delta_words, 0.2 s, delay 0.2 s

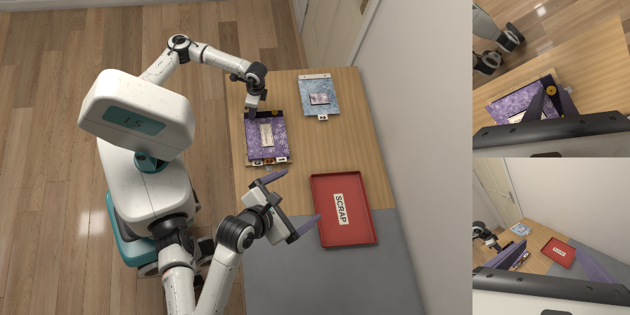R 169 920 323, 63 58 52, 56 13 -82, 128. L 82 1328 817, 0 100 0, 23 0 97, 35. Base. Camera 2193, 1 91 42, 100 -1 0

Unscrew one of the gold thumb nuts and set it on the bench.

L down 1 close 35 B500500500
